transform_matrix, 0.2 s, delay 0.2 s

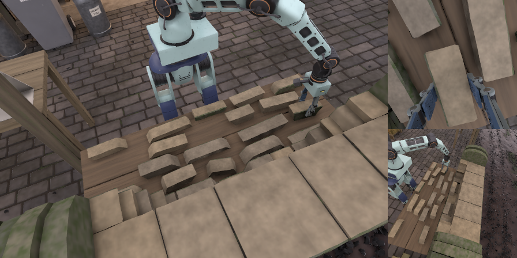R 421 461 56, 0 1 -100, -99 12 0, 60. Base. Camera 918 -203 919, -57 13 -81, 36 93 -10
matrix: -0.121 -0.993 -0.002 0.421 -0.993 0.121 0.011 0.461 -0.011 0.003 -1.000 0.056; gripper: 0.060
base: 0.000 0.000 0.000

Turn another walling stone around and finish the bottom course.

matrix: -0.123 -0.992 0.004 0.425 -0.992 0.123 0.011 0.460 -0.011 -0.003 -1.000 0.069; gripper: 0.045
